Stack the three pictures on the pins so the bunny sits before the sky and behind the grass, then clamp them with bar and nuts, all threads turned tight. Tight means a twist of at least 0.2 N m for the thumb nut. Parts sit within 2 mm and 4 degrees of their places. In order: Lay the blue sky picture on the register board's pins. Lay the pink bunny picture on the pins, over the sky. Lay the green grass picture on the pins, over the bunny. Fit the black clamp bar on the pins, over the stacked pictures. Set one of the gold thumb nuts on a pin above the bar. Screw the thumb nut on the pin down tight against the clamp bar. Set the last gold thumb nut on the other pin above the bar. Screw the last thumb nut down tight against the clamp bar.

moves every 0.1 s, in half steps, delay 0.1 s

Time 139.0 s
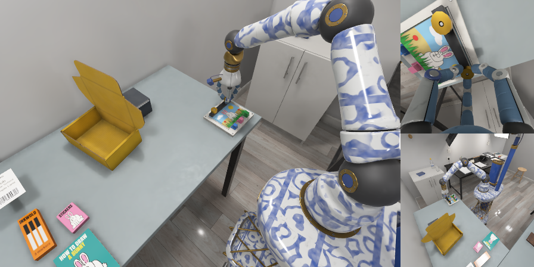C551 R529646418500600500509500600019t500483646i515508646m484509646e575544365

Rt500517492i478492488m521485486
R500498500500504500500t500520490i475490485m525482482
R500500500500526500500
R500500500500550500500
R500500500500570500500
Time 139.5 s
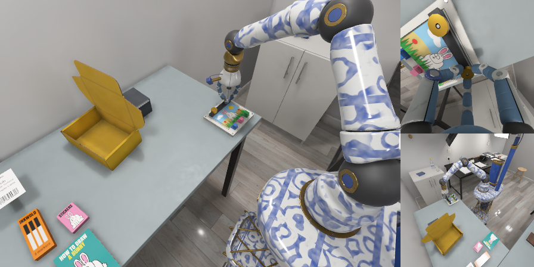C551 R529646418500600500517500598019t500483646i515508646m484509646e574544365

R500500500500582500500e483492491
R500500500500578498500i474492485m524481483
R500500500500564498500
R500498500500538500500i471495484m521478482
Ri470497484m520476482
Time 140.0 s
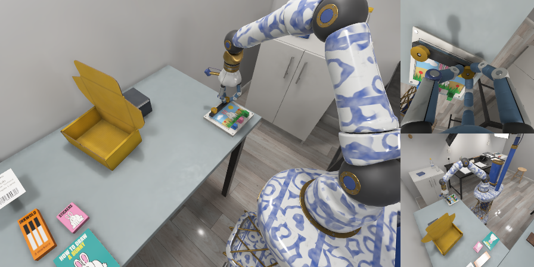C551 R528646418500600500574500567019t500484646i517505646m487513646e569542362

hold
Ri470498485m519475482
hold
Ri470499485m519474482
hold
